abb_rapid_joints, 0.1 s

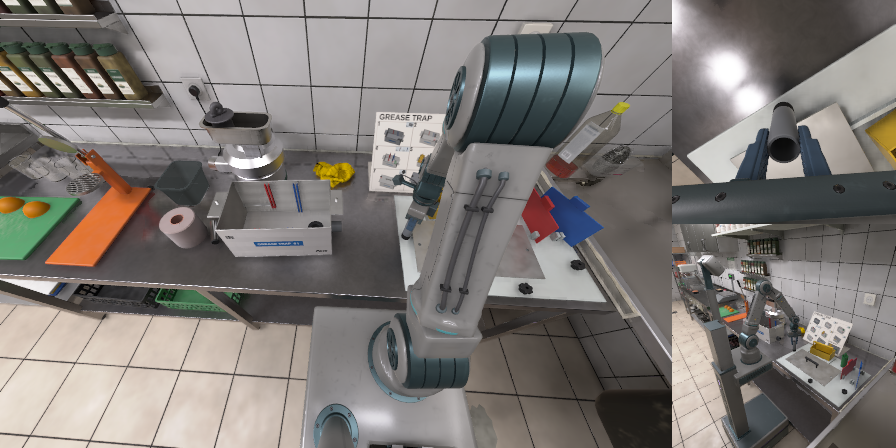R joints -3 21 -16 127 10 34 -82, 444 -73 105, 0 0 -100, 88 -47 1, 29. Torso joints 527. Base. Head 3 54. Camera -3 154 706, 58 3 -81, 5 -100 0
MoveAbsJ [-3.3,20.5,-16.0,126.6,9.8,33.6,-81.9], vmax, fine, tool0;
g_MoveTo 28.9;
Set_torso [527.3];
Set_base [0.0,0.0,0.0];
Set_head [2.9,54.3];

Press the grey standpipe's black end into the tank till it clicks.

MoveAbsJ [-6.0,17.8,-18.9,125.7,9.1,37.5,-81.3], vmax, fine, tool0;
g_MoveTo 0.3;
